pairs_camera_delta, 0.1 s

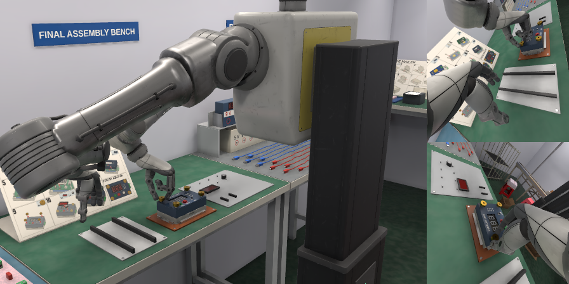R -161 167 1353, 0 96 28, 100 -2 6, 7, tips 16 34 134, 17 68 135, 7 47 80, -11 44 71. L -329 180 1172, 0 96 28, -3 28 -96, 84, tips 11 -1 133, 26 -101 135, 7 -101 135, -11 -43 71. Base. Camera 1418, 0 -96 -28

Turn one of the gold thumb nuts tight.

R: position x=+0 y=+0 z=+1 rotation rx=+0.1 ry=+28.0 rz=+8.2 grip=-7 thumb thumb_x=+2 thumb_y=+14 thumb_z=-4 index index_x=+1 index_y=-12 index_z=-3 middle middle_x=+0 middle_y=+0 middle_z=-4 ring ring_x=+0 ring_y=+0 ring_z=-3 | L: position x=+0 y=+0 z=+0 rotation rx=-0.1 ry=+0.0 rz=+0.0 grip=+1 thumb thumb_x=+0 thumb_y=+0 thumb_z=+0 index index_x=+0 index_y=+0 index_z=+0 middle middle_x=+0 middle_y=+0 middle_z=+0 ring ring_x=+0 ring_y=+0 ring_z=+0
